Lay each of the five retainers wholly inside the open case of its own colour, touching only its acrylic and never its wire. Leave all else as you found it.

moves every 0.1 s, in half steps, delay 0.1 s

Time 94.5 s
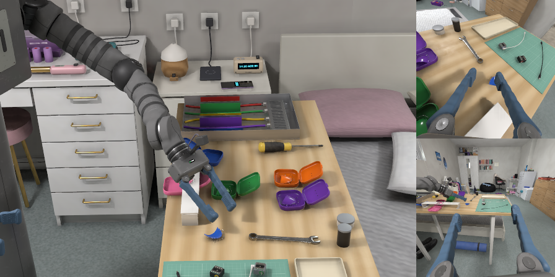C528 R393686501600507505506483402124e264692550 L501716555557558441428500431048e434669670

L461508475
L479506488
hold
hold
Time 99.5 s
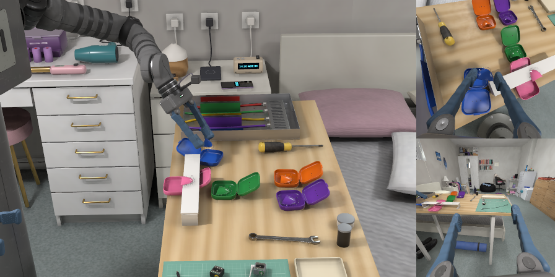C528 R393686501600507505506483402124e264692550 L491711640554579470452500412043e427655738

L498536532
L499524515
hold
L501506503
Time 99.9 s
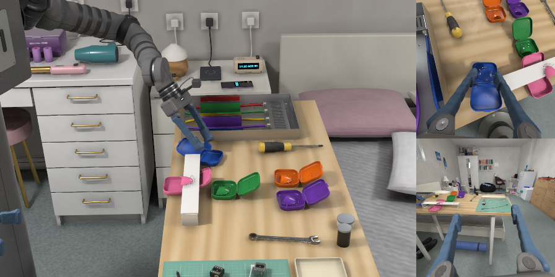C528 R393686501600507505506483402124e264692550 L491716644554580472454500411043e425655740

hold
hold
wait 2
L503514499500502500500
L505526498
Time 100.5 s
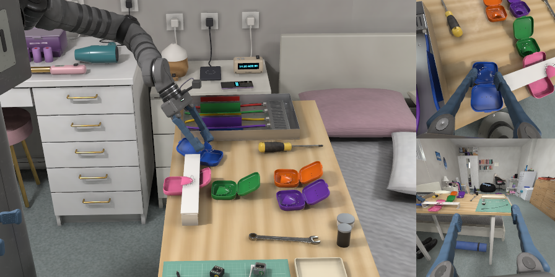C528 R393686501600507505506483402124e264692550 L491716644553580472454500411043e425656740

L505532498
L505528498
L504522497
L504514497
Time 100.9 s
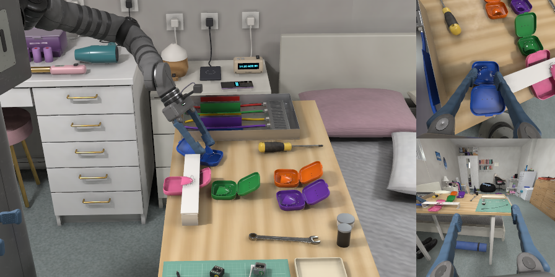C528 R393686501600507505506483402124e264692550 L491720644553580472453500412043e425657739

L501508498
hold
hold
hold
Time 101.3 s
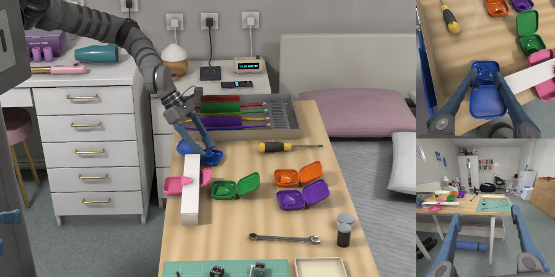C528 R393686501600507505506483402124e264692550 L492722644553580472453500412043e425658738

L500500500500500500505
hold
hold
hold
hold
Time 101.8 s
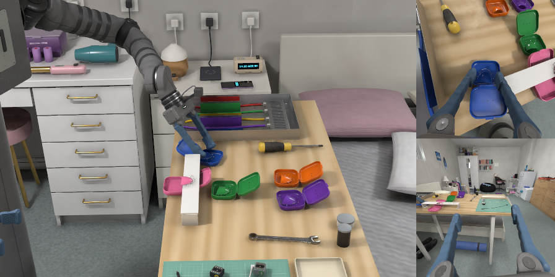C528 R393686501600507505506483402124e264692550 L492722644553580472453500412048e424658738

hold
L500476496
L499450488498498499500
L494422466497488492500e515504478
L486412440496476485500
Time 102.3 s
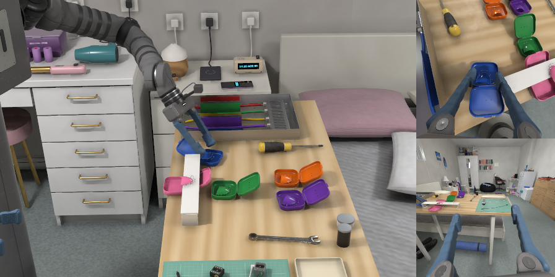C528 R393686501600507505506483402124e264692550 L492716642554579472454500411048e425657738

L479424410495466478500
L477440391495460473500
L473464376494456471500
L470480368494456471500
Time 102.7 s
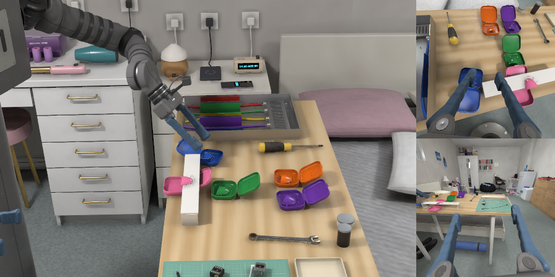C528 R393686501600507505506483402124e264692550 L489707630566573480469502405048e429663728

L469496365494456471500
L468506367494456471500
L470512382495462473500
L474514401495470478500
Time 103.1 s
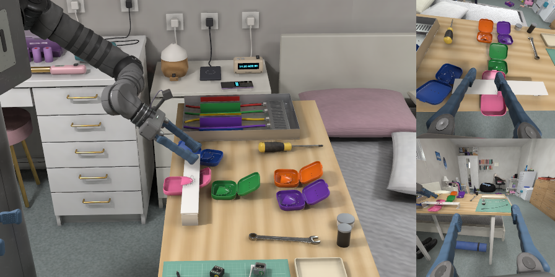C528 R393687501600507505506483402124e264692550 L484706607580560497495501400048e428679692

L481512429496480485500
L486512451498488490500
hold
L495504487
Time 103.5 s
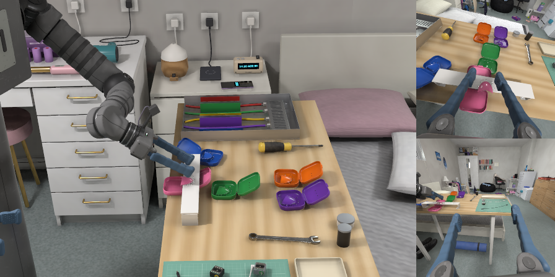C528 R393686501600507505506483402124e264692550 L482708598583555503504500400048e424683680

hold
hold
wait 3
L500504500500500500462
L500508500
